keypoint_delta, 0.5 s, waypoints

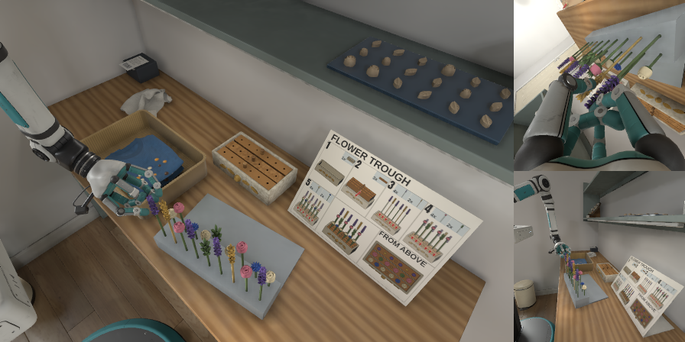R -250 622 427, 81 50 -31, 35 0 94, 39, tips 0 -22 146, -10 3 116, 18 25 147, -18 25 147, 20 7 91. Base. Camera 847, 1 76 65, 100 -2 0

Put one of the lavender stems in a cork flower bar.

R501500499503500507498500494t500504500i497501495m498497500r502497500l499500503 B500500500
